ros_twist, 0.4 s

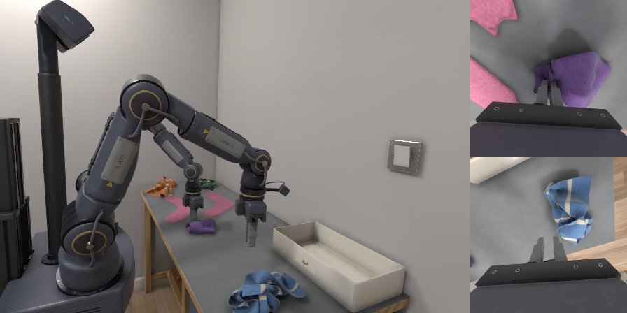R 456 -296 896, 0 0 -100, -26 -96 0, 18. L 439 161 777, 1 -4 -100, 6 -100 4, 5. Base. Camera 95 -906 1231, 44 89 -14, 90 -44 4

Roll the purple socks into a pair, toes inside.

right_twist: {linear: {x: 0.000, y: 0.001, z: 0.000}, angular: {x: 0.00, y: 0.00, z: 0.00}}
right_gripper: {position: 0.018}
left_twist: {linear: {x: 0.002, y: -0.005, z: -0.001}, angular: {x: 0.00, y: 0.00, z: 0.00}}
left_gripper: {position: 0.000}
cmd_vel: {linear: {x: 0.000, y: 0.000}, angular: {z: 0.000}}
